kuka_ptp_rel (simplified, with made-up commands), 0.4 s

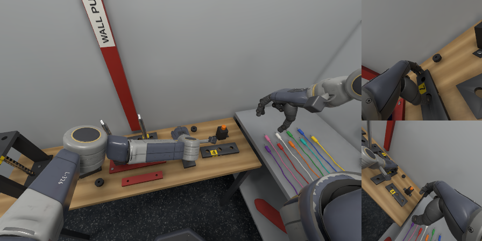R joints 103 89 -69 115 100 -73 -2, 373 -372 1052, 0 1 -100, 97 26 0, 63, tips 16 7 125, 24 86 126, 6 86 126, -10 40 66, -22 39 59. L joints -12 71 -108 66 26 -70 104, 531 -123 786, 20 0 -98, -98 0 -20, 67, tips 15 -6 125, 24 -89 126, 7 -88 126, -10 -40 66, -22 -39 60. Torso joints 556. Base. Head -12 48. Camera 110 -19 1416, 66 -14 -74, -22 -98 0

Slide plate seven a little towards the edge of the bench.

R: PTP_REL {A1 0.09, A2 -0.12, A3 -0.10, A4 0.08, A5 -0.09, A6 0.06, A7 -0.05}
R: GRIP(63.2)
L: PTP_REL {A1 -0.21, A2 -0.06, A3 -1.44, A4 4.41, A5 -0.51, A6 -3.58, A7 3.41}
L: GRIP(69.8)
L: SET_index({index_x 0.0, index_y -0.2, index_z -1.0})
SET_torso({t1 0.8})
